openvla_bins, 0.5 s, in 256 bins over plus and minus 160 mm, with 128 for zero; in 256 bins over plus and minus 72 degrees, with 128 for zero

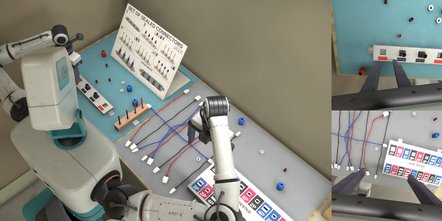R 140 141 1185, 0 58 81, 74 55 -39, 128. L -419 -149 1599, 0 59 81, 81 47 -34, 37. Base. Camera 1278, 0 -59 -81

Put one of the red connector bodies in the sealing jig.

128 128 128 128 128 128 255 59 111 144 128 117 112 73 128 128 128
